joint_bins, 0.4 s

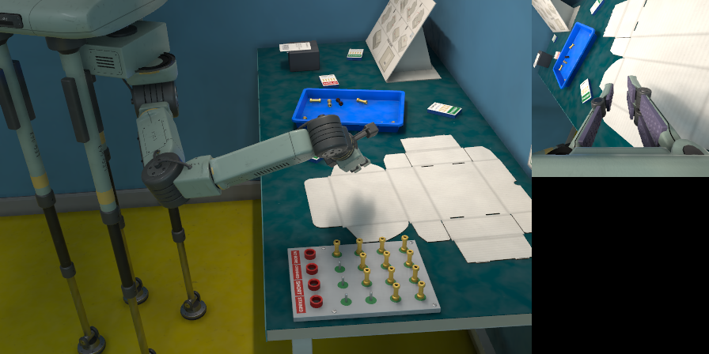R joints 59 82 -69 83 -56 86 -14, 777 -8 121, 2 77 -64, 67 -48 -56, 22. Torso joints 535. Base. Camera 1121 -1182 839, -38 76 -53, 91 41 -7

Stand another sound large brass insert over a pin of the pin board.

100 152 111 150 137 123 196 47 129 128 128 128
